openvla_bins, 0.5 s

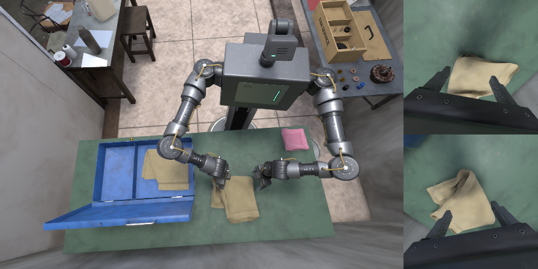R 129 259 1178, 19 44 88, 27 -89 38, 90. L 316 263 1180, -15 46 88, 14 89 -44, 90. Base. Camera 1333, -3 -34 -94

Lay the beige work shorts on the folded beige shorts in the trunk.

128 142 162 115 108 72 208 108 140 156 127 128 130 210 128 128 128
